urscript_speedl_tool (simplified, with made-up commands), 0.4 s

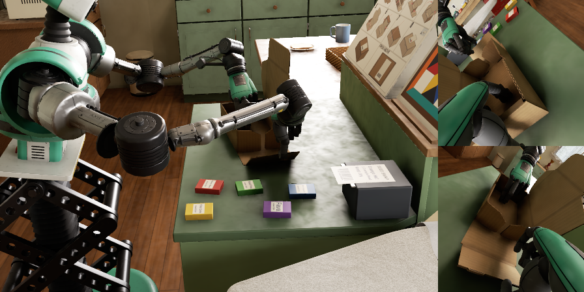R 124 521 1098, 1 99 14, 0 -14 99, 31, tips 16 15 107, 16 78 108, 6 44 75, -10 40 66, -22 39 60. L 39 549 1382, 10 99 4, -16 -2 99, 91, tips 15 6 125, 24 -100 126, 6 -99 125, -10 -40 66, -21 -39 59. Base. Camera 567, -2 42 91, 100 5 0

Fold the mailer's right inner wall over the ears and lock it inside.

right: speedl(in_tool([-0.003, -0.010, -0.046, 0.00, 0.00, 0.00]), a=5)
right: rq_move(183)
right: set_thumb([0.000, 0.000, 0.000])
right: set_index([0.000, 0.000, 0.000])
right: set_middle([0.000, 0.000, 0.000])
right: set_ring([0.000, 0.000, 0.000])
right: set_little([0.000, 0.000, 0.000])
left: speedl(in_tool([0.000, 0.000, 0.000, 0.00, 0.00, 0.00]), a=5)
left: rq_move(1)
left: set_thumb([0.000, 0.000, 0.000])
left: set_index([0.000, 0.000, 0.000])
left: set_middle([-0.001, -0.002, -0.002])
left: set_ring([0.000, 0.000, 0.000])
left: set_little([0.000, 0.000, 0.000])
set_base([0.000, 0.000, 0.002])
